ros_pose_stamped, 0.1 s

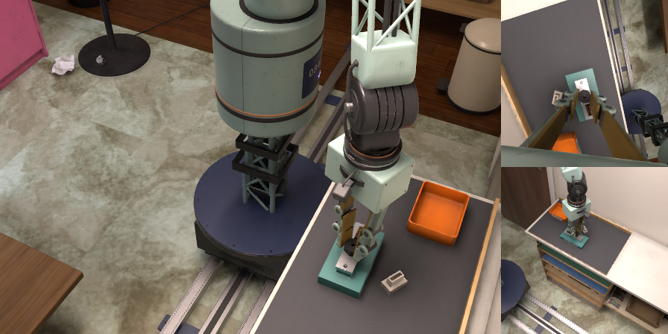R 423 -514 93, 0 0 -100, -92 40 0, 30. Base. Camera 546 -1182 976, -31 62 -72, 90 44 -1
pose: {position: {x: 0.4227, y: -0.5138, z: 0.0929}, orientation: {x: -0.547, y: 0.837, z: -0.001, w: 0.001}}
gripper: {position: 0.0303}
base: {forward: 0.0000, left: 0.0000, turn_left: 0.000}

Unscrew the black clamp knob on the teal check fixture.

pose: {position: {x: 0.4224, y: -0.5133, z: 0.0929}, orientation: {x: -0.684, y: 0.729, z: -0.001, w: 0.001}}
gripper: {position: 0.0015}
base: {forward: 0.0000, left: -0.0002, turn_left: 0.000}
